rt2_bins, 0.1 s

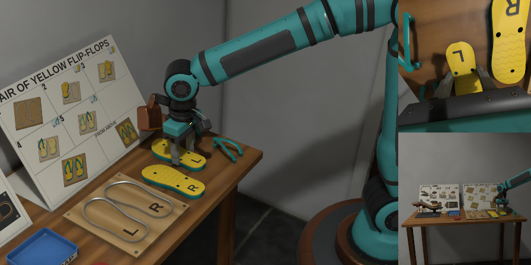R 602 243 21, 0 0 -100, 14 99 0, 54. Camera 108 1208 827, 35 -75 -56, -90 -43 1

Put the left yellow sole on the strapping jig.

0 128 132 140 128 128 128 161
